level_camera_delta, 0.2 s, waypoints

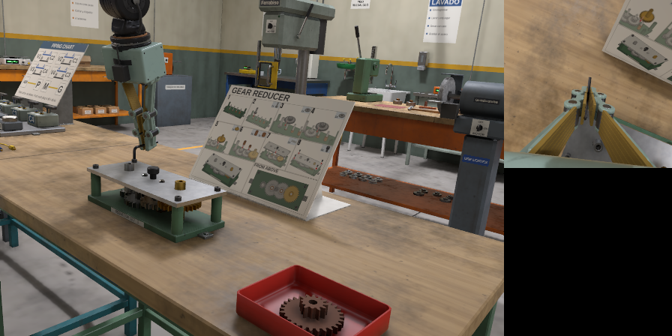R -250 229 1134, 11 97 23, 90 0 -44, 4. Base. Camera 356, 2 24 97, 100 -7 0

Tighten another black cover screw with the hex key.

R515501488500543500496 B500500500
